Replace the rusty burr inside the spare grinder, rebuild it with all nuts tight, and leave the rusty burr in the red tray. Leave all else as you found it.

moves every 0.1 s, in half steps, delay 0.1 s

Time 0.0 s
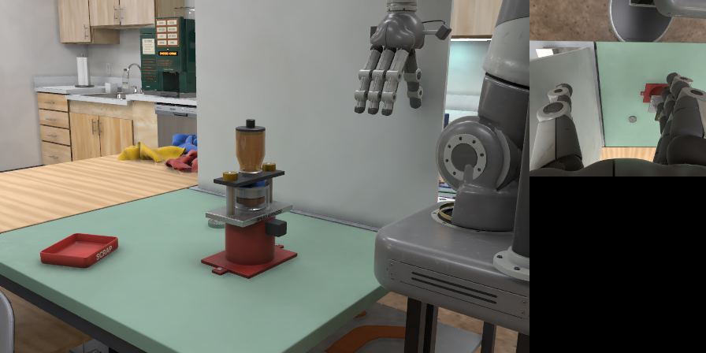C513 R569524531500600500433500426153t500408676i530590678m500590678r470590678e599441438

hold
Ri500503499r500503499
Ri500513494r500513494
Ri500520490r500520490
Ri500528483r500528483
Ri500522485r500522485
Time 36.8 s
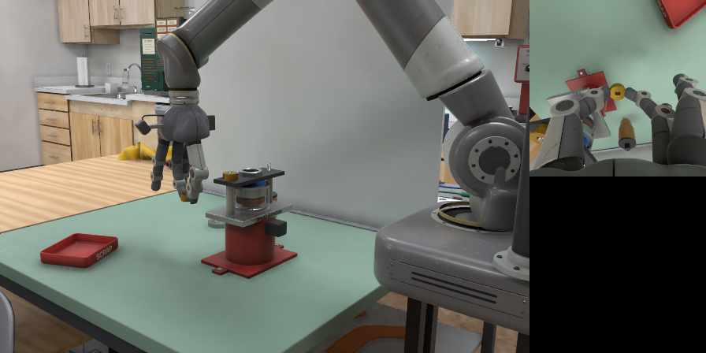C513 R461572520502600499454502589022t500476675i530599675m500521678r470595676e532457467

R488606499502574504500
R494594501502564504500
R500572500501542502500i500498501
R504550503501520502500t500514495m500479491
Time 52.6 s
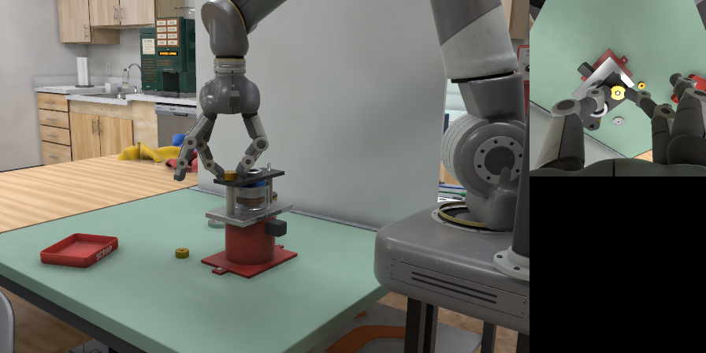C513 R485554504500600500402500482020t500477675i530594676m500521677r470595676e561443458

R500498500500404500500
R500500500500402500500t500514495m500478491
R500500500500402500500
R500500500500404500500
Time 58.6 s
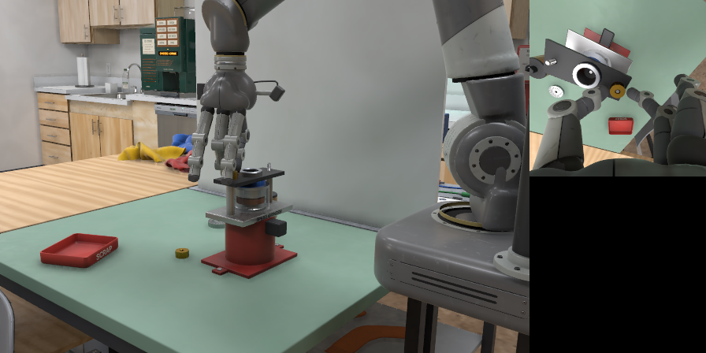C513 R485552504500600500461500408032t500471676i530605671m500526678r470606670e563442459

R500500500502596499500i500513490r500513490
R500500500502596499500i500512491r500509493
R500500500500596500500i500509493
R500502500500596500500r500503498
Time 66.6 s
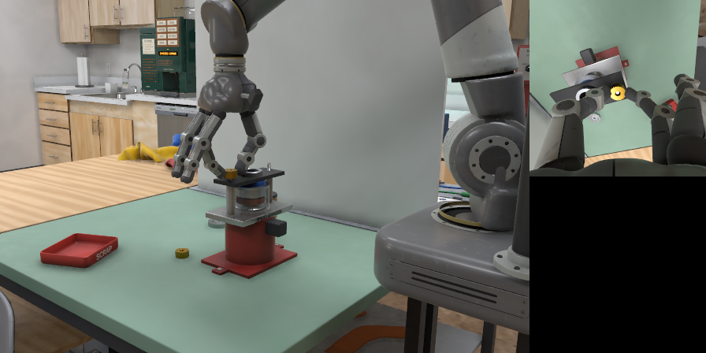C513 R485553504500600500418500443021t500477675i530600674m500521678r470595676e562442459

R502500499500404500500
R500500500500404500500
R500500500500404500500e498502496
R500498500500402500500
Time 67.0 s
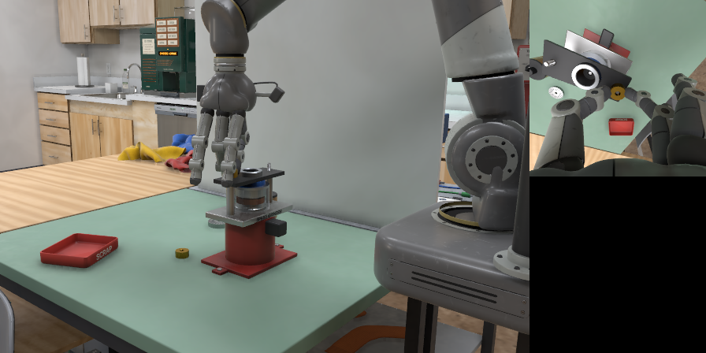C513 R485553504500600500478500402021t500477675i530597676m500521678r470595676e563442460

R500494500500412500500t500512496i500498500m500480493
R500482500500450500500m500481493
R500472500500484500500t500511496i500498500
R500478500m500482493
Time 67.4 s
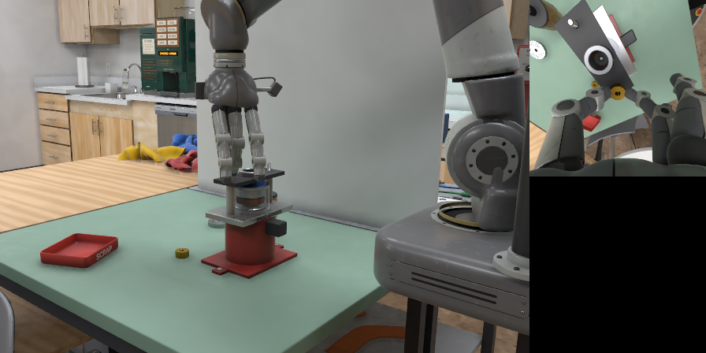C513 R485550504500600500529500404021t500477675i530595676m500521678r470595676e563442460

Rt500509497m500485494
Rm500484494
Rt500510496m500483493
hold
hold
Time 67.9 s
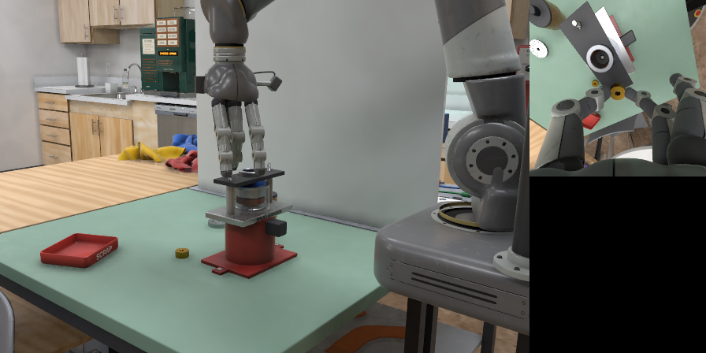C513 R485548504500600500529500404021t500476675i530594676m500521678r470595676e564442459

Rt500511496m500482493
Rt500512496m500480492
Rt500513495m500479491
R500502500
Rm500479492
R502500499t500514495m500478491
R514494488500510500500
R531488470500528500500
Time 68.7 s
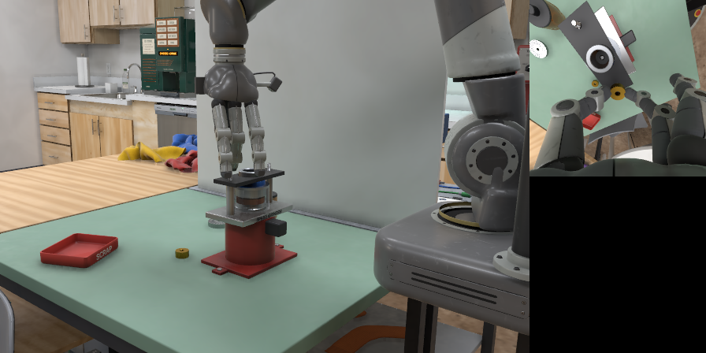C513 R485549504500600500529500404021t500477675i530594676m500521678r470595676e564442459

R552506449500546500500
R567542435500560500500
R565576436500568500500
R554598448499572498500
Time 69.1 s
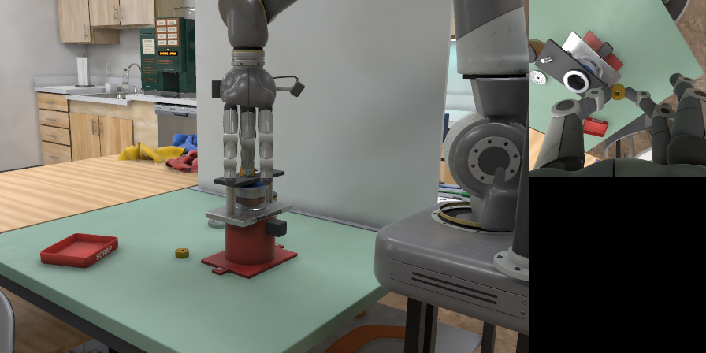C513 R495552494500600500497500400021t500477675i530594676m500521678r470595676e575440455

R539614463499574498500
R527622474500572500500
R517620482500568500500
R510614490500566500500
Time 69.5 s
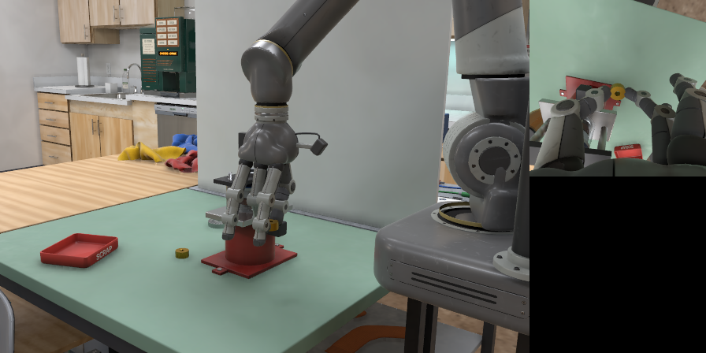C513 R504576485501600500444500417021t500477675i530594676m500521678r470595676e571441456

R505594497500550500500
R502568499499528503500t500513496m500479492
R500538500499512503500t500506498m500490497
Rt500499500m500500501
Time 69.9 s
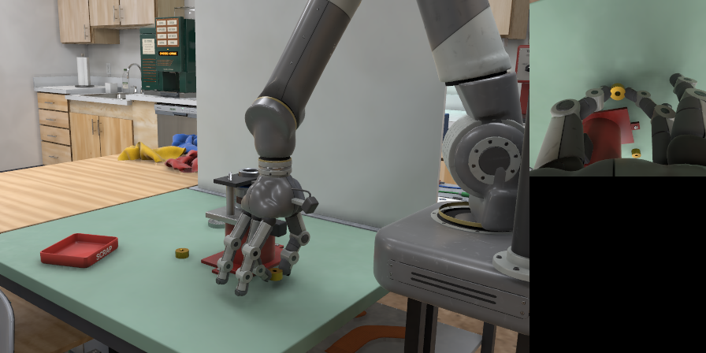C513 R506598483501600500418501443021t500477675i530594676m500521678r470595676e554445460

Rt500498500m500501500
Rt500497500m500503500
R500500500t500497500m500503499
Rt500493500i500510495m500507499r500510495
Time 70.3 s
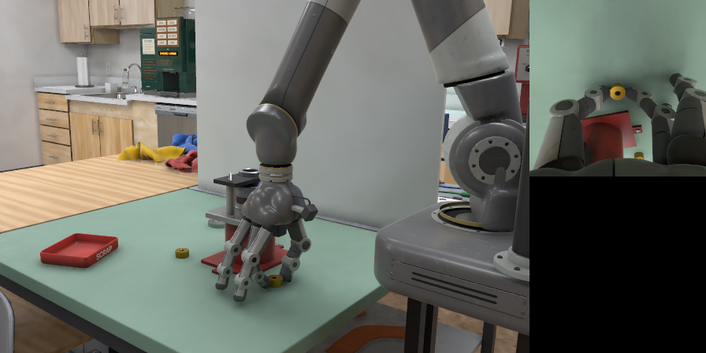C513 R506599483500600500417500444026t500474675i530594676m500523679r470595676e552446461

Rt500495500i500520489r500519490
Rt500496500i500518490r500523486
Ri500519488
Ri500513491
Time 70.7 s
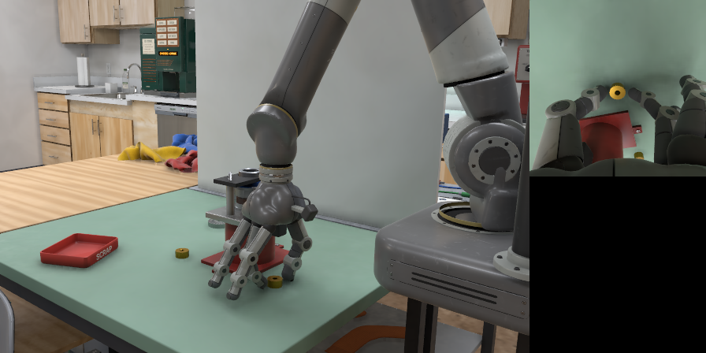C513 R506599483500600499417500444037t500469676i530610668m500529678r470613667e552446461

Ri500509493r500505496
hold
Ri500502498r500505496
Rr500505496
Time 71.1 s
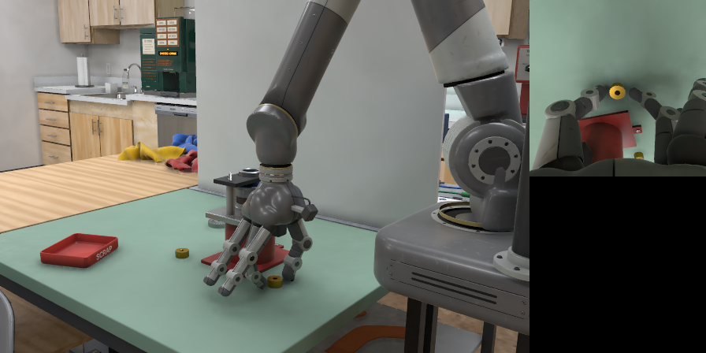C513 R506599483500600499417500444039t500468676i530623658m500530678r470619662e552446461

Ri500501499r500504496
R500482500500504500500
R500454500500512500500t500498500m500501500r500504496
R499422503500524500500t500490500m500510500
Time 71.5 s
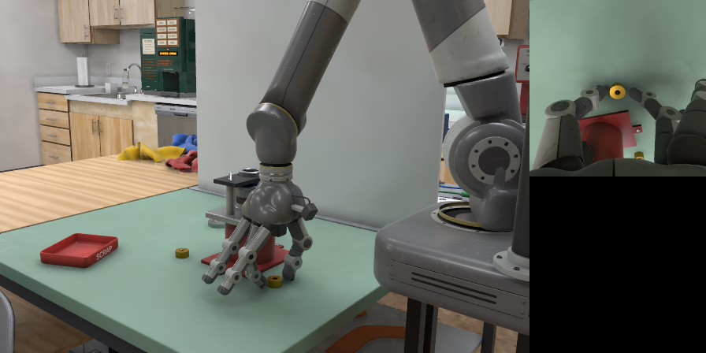C513 R506598483500600499416500445039t500468676i530624657m500530678r470621661e553445460

R499398503500538500500t500482500m500518500
R498384505500546500500t500476500m500524500
R498380508501550497500
R495380516501552497500m500510500
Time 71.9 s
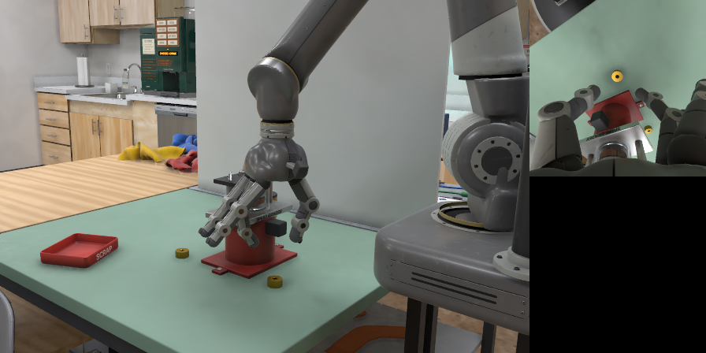C513 R506577484499600500405499468069t500454676i530625657m500545678r470621660e573440455

R491380521499552498500t500495500r500505496
R489384531499552498500
R484388542499550498500r500503497
R477412560499548498500
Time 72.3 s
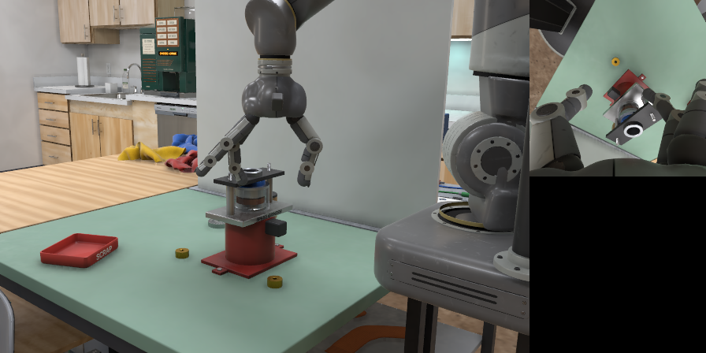C513 R504550489499600500400499508089t500443676i530625657m500555678r470624657e587440453

R471444577499548498500
R466490589499548498500
R465536591501546497500
R472558576502540499500
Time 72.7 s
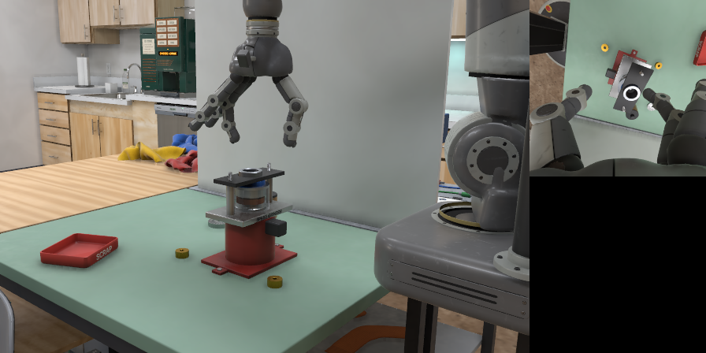C513 R498538504500600499410500543089t500443676i530625657m500555678r470625656e579440455

R482556548501530502500
R494536523501518502500
R499516507503508501500
hold
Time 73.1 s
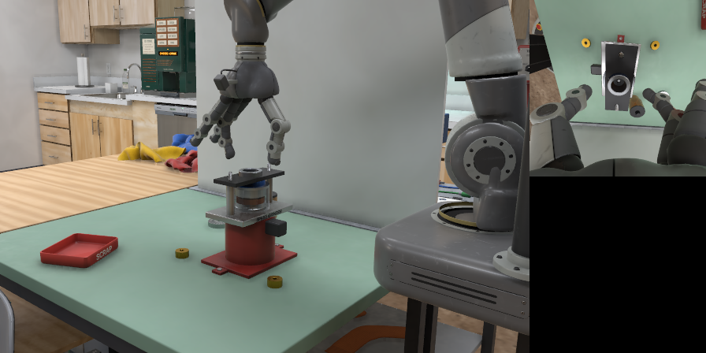C513 R494548516501600499422501563089t500443676i530625657m500555678r470625656e567442461

hold
R500504500
R500520500
R500540500
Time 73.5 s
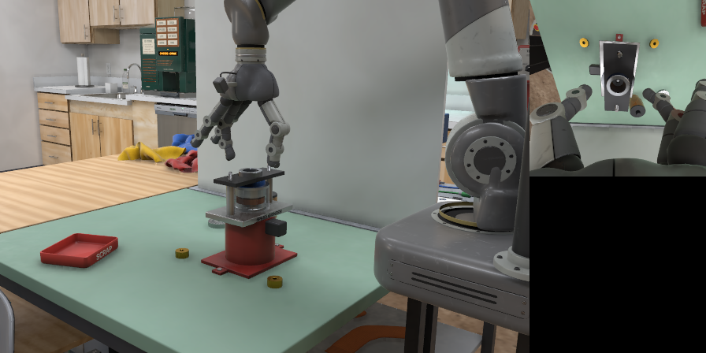C513 R494549516500600500423500564089t500443676i530625657m500555678r470625656e567442460

R500552500e472506503
R501556502
R500550500
R500540500t500504500m500496500
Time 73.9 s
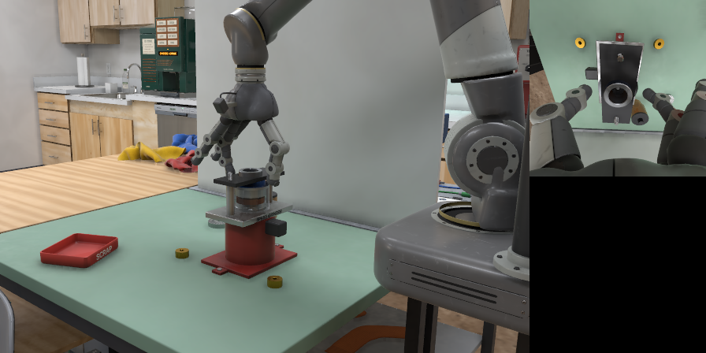C513 R494559516501600500423500564089t500443676i530625657m500555678r470625656e561443461

R502522499t500512500m500488500
Rm500488500
Rt500511500m500489500
R500500500t500504499i500498501m500492499r500498502
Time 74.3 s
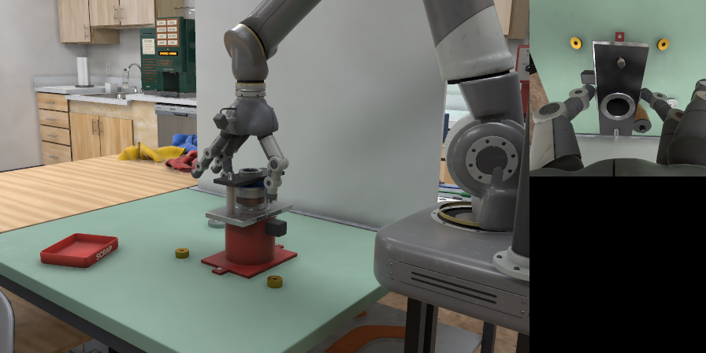C513 R494565516500600500423500564074t500450676i530625657m500548678r470625656e559444462

Rt500512498i500495504m500477496r500493506
Rt500522496i500493506m500464491
Rt500523495i500492506m500463490r500492506
Rt500527495i500492506m500460489r500492506
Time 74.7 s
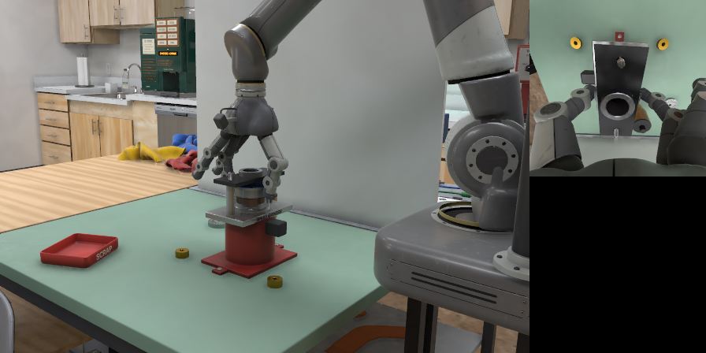C513 R494565516500600500423500564071t500451676i530620660m500546678r470620661e559444462

Ri500492506r500492506
Ri500492505r500492505
Ri500492505r500492505
Ri500492505r500492505
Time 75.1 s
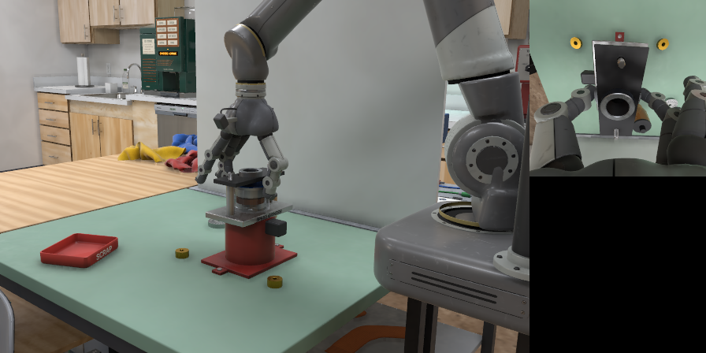C513 R494565516500600500423500564070t500452676i530611668m500546678r470611668e559444462

R500494500i500492505r500492505
R500474500i500492505r500492505
R500448500
R500432500
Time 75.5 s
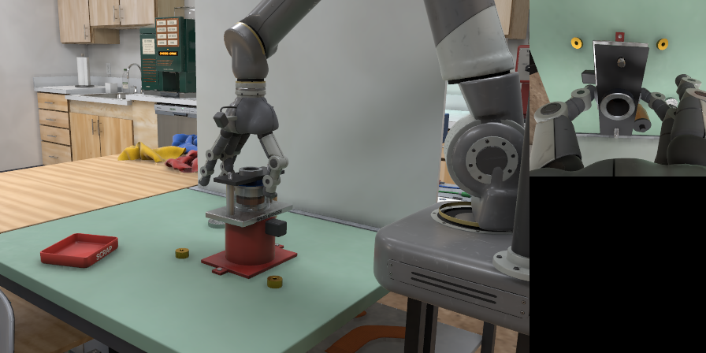C513 R494563516500600500423500564070t500452676i530601674m500546678r470601673e560443462

R501422502
R504412503
R511404503
R532404508
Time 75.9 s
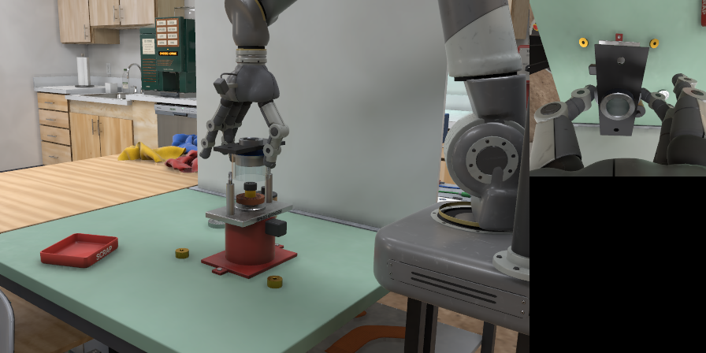C513 R494546516500600500423500564070t500452676i530598675m500546678r470598675e568441460

R553414515
R578452522
R595496524
R597540525
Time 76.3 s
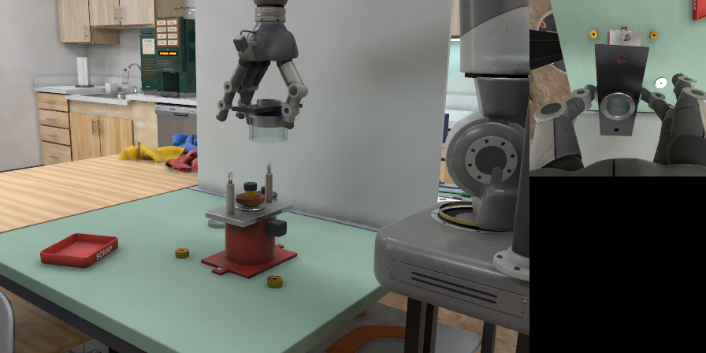C513 R506530519500600500423499564070t500452676i530598675m500546678r470598675e580440457

R590568524
R578588519
R568596516
R557602513
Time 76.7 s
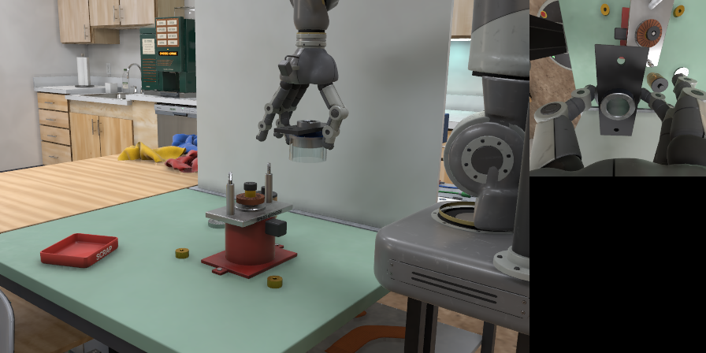C513 R525544524500600500423500564070t500452676i530598675m500546678r470598675e587439455

R547606511
R537612510
R529612507
R519606506
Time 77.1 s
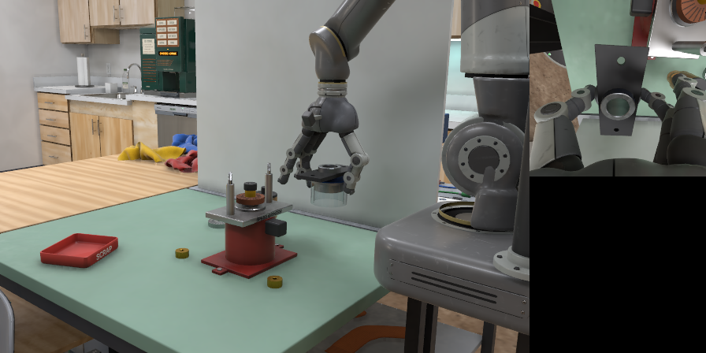C513 R536568527500600499423500564070t500452676i530598675m500546678r470598675e578440460

R511596503
R505574502e436520537
R500550500t500520497m500469493
R497522499t500507499m500489499
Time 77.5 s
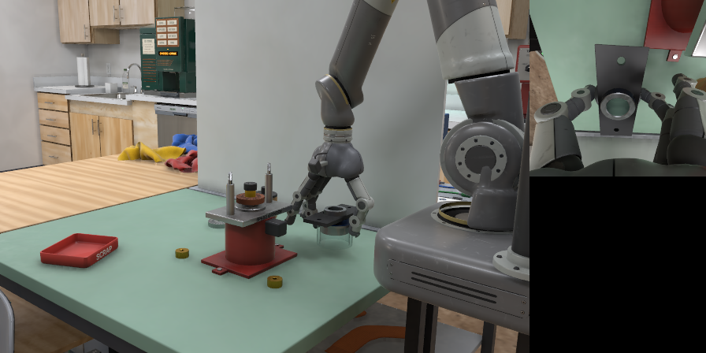C513 R539590527501600499423501564070t500452676i530598675m500546678r470598675e562444470

Rt500499500m500501500
R500498500t500498500m500502500
Rt500497500m500503500
R500498500t500496500m500503500
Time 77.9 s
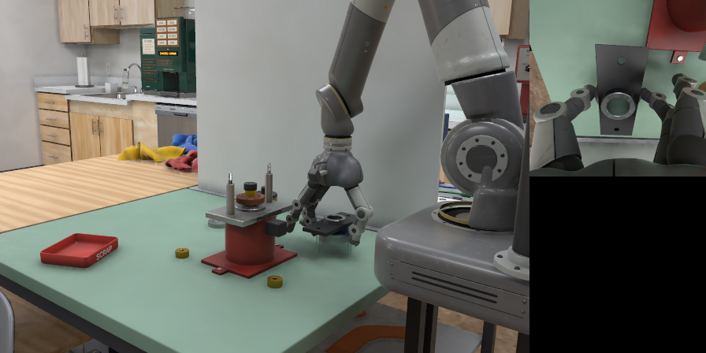C513 R539593527500600500423500564075t500450676i530598675m500548678r470598675e560445471

Rt500491500i500513492m500507500r500513492
Rt500493500i500516490r500516490
Ri500516490r500516490
Ri500515489r500515489
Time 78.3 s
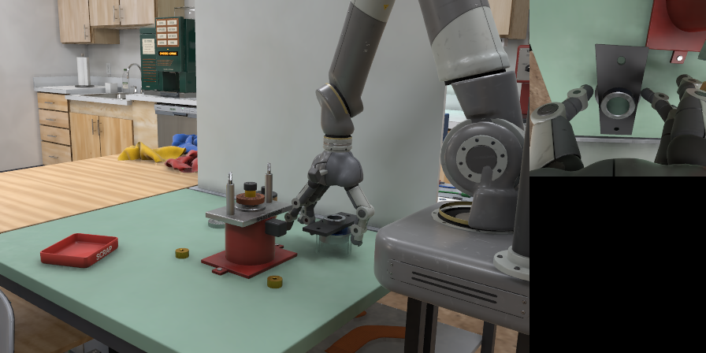C513 R539593527500600500423500564087t500444676i530607670m500554678r470607670e560445471

Ri500512491r500511491
Rr500508493
Ri500504496
Ri500502498
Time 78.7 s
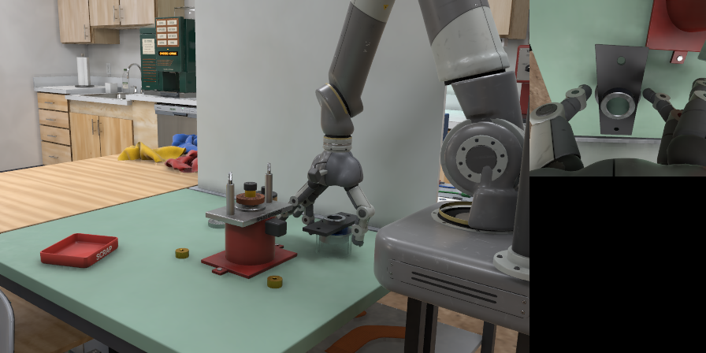C513 R539593527500600500423500564090t500442676i530623659m500555678r470622659e560445471

hold
R500496500
R500476500
R500452500
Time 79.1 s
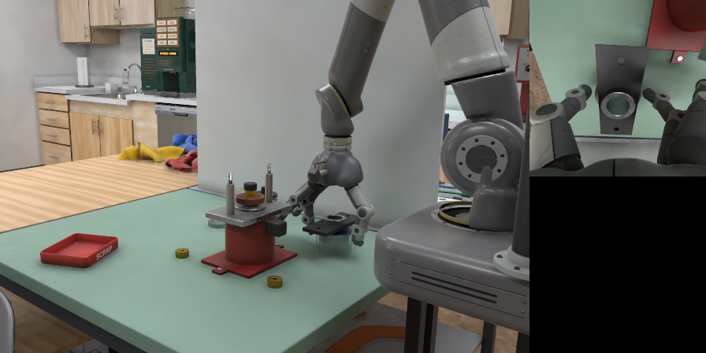C513 R539592527500600500423500564090t500442676i530624657m500555678r470624657e560445471

R500438500500502500500
R497432499500506500500t500504500m500496500
R486420496499522498500t500512500m500488500
R474408494497542499500
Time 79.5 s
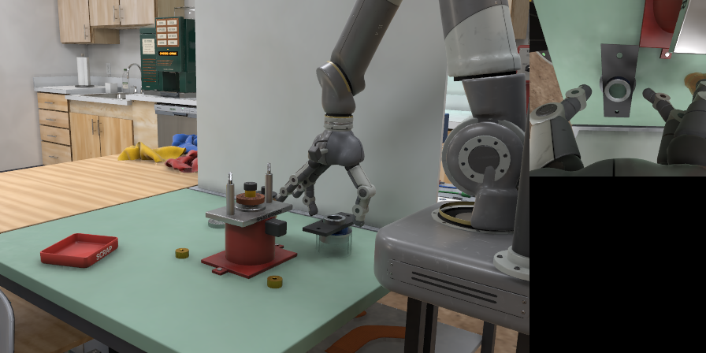C513 R539580527500600501424499565089t500442676i530625657m500555678r470624657e571441464

R453406489498552501500t500512500m500488500
R432412484499554498500t500512500m500488500
R419422480499556498500t500512500m500488500
R408430476500556500500t500512500m500488500
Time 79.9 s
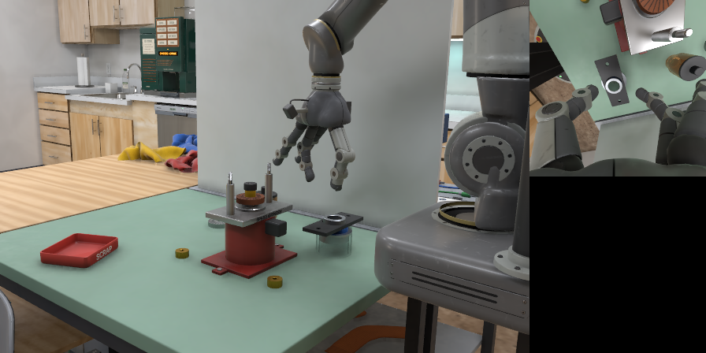C513 R530559525500600500452500588062t500456676i530625657m500540678r470624657e581440458

R400442474500556500500t500511500m500494500
R396456471498554501500t500505500m500494500
R397482473498550501500m500499500
R408504476498546501500t500505498i500498502m500490497r500498501
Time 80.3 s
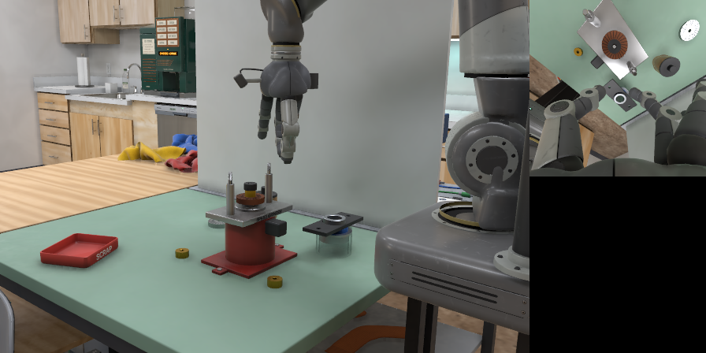C513 R508546519500600500493500600039t500468676i530625657m500530678r470624657e576440458

R440526485498536501500t500503500i500501500m500499500r500501499
R471536493500526500500t500506499i500498502m500492498r500499501
R492524498501514502500t500500501i500500499m500503501r500502499
hold
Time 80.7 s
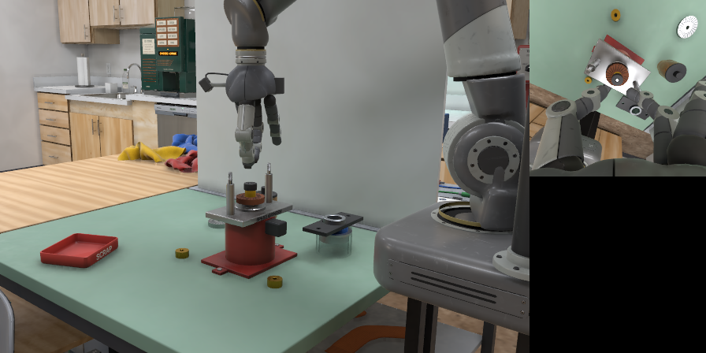C513 R494550516501600500522500598031t500471675i530625657m500525677r470624657e565442460

R502500499i500503497
hold
R500502500i500505496
R500516500i500505496
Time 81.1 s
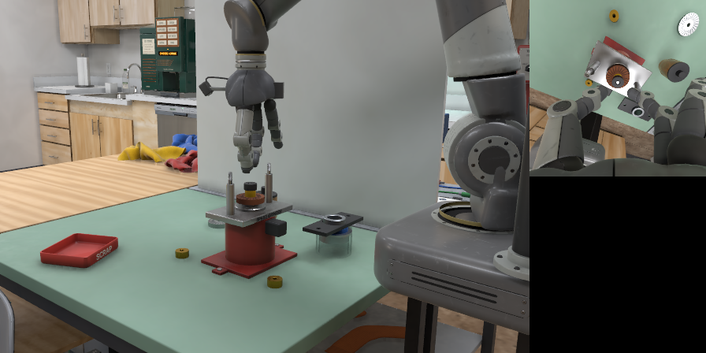C513 R494551516500600500524500597033t500471676i530621660m500527678r470625657e565442460

R500530500i500503497
R500538500
R501538502
R500534500i500503497
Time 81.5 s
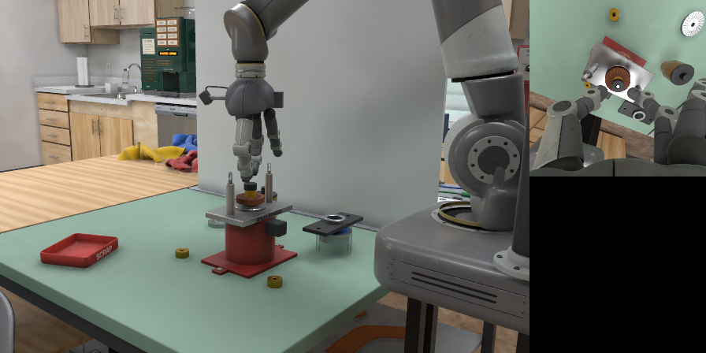C513 R494557516501600500524500597033t500471676i530623659m500527678r470625657e562442461

R500528500t500505500i500503497m500496500
R500516500
R500504500t500505500m500496500
Rt500505500i500503497m500496500
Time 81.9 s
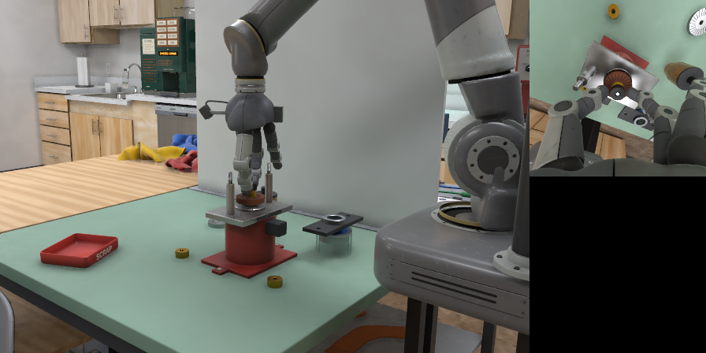C513 R494563516500600500524500597028t500473676i530622660m500525678r470625657e559443462

Rt500504500m500496500
Rt500507498i500502498m500490497r500499501
Rt500515494i500499500m500477491r500495504
Rt500522490i500496504m500468484r500491507
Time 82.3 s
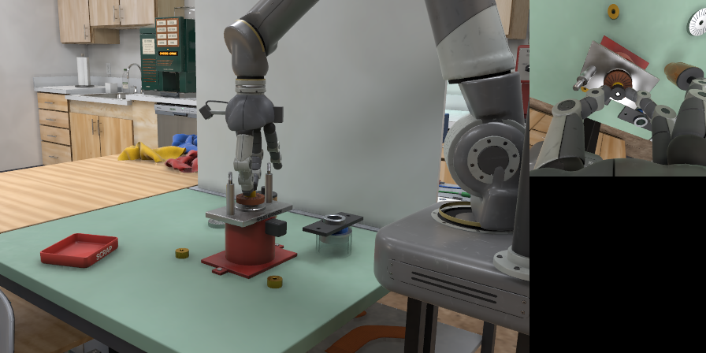C513 R494563516500600500524500597020t500477676i530620661m500521678r470624657e559443462

Rt500519492i500493505m500472487r500492507
Ri500494505m500474489r500492506
Rt500517493i500492505m500475489r500492506
Rt500517494i500492505m500476490r500492506
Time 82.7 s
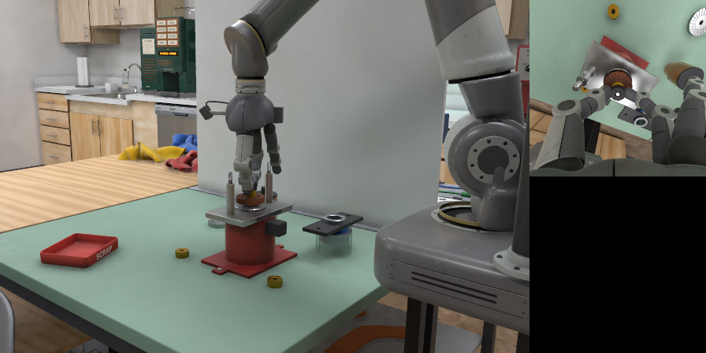C513 R494563516500600500524500597018t500479675i530612667m500520677r470614666e559443462

Rt500516494i500493504r500492505
Ri500493504m500477490r500494504
Ri500493504m500477491r500497501
Rt500515494i500494503m500478491r500497502
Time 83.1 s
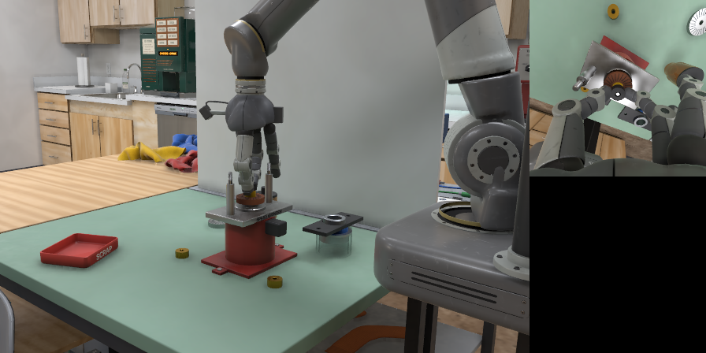C513 R494563516500600500524500597018t500478675i530603672m500520677r470605672e559443462

R500496500i500495502r500497502
Rr500495502
Ri500496501r500498501
hold
Rt500514495i500498501m500479492r500497501
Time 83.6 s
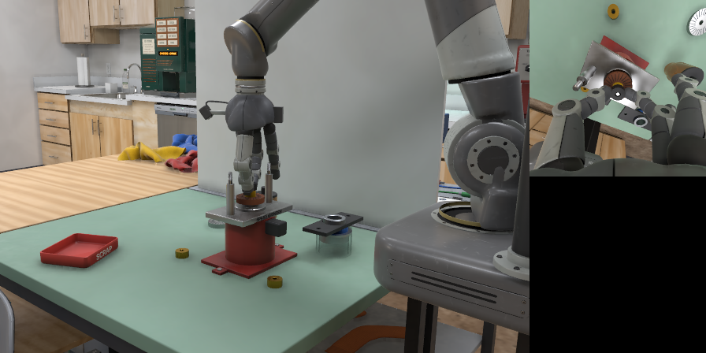C513 R494563516500600500524500597018t500478675i530596676m500520677r470601674e559443462

R500498500500478500500r500497501
R500496500498438501500
R500496500498412501500r500497501
R500498500500404500500m500480492r500496502
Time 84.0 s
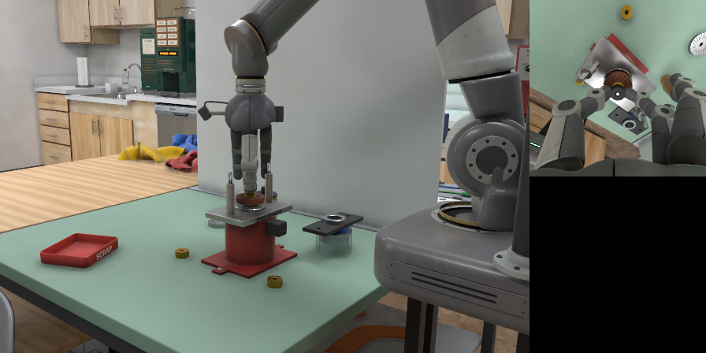C513 R494563516500600500493500600019t500478676i530595676m500520678r470598675e560443462

R500498500500402500500t500513495m500481492
R500498500500402500500m500482493r500498501
R500498500500404500500
R500496500500404500500t500512496
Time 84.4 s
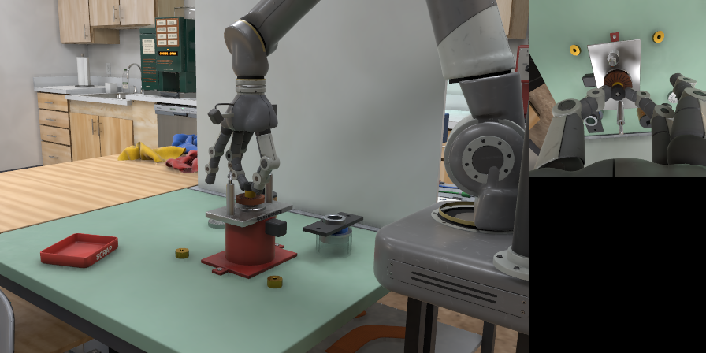C513 R494563516500600500427500568019t500478676i530595676m500520678r470595677e561443463

R500498500500402500500
R500498500500402500500t500510497m500486495
R500498500500404500500t500504499m500495499
R500498500499404498500t500499500m500501500
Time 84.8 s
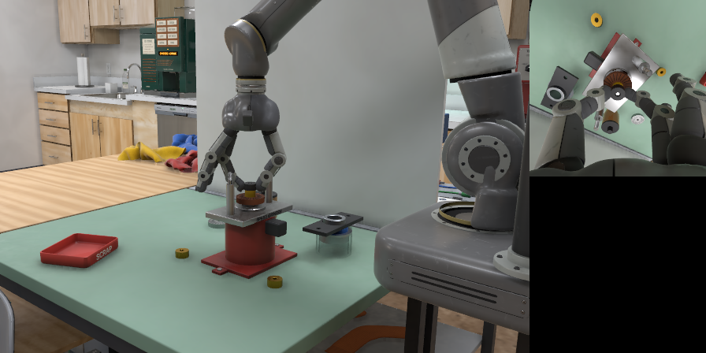C513 R494563516500600500400500500019t500478676i530595676m500520678r470594677e562443464

R500498500499428498500t500498500m500502500
R500498500500470500500t500497499m500503499
R500498500500518500500t500496499m500504499
R502500499500564500500t500495500i500514493m500505500r500514493
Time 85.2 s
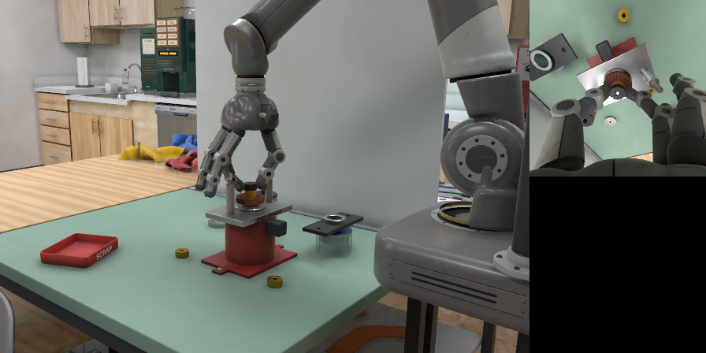C513 R494562516500600500407500462025t500475676i530595676m500523678r470594677e562443465

R500502500500590500500t500496500i500520489r500519489
R500500500500596500500i500520488r500523486
R500500500500596500500i500515489r500515489e493502490
R500500500500596500500i500511491r500511491
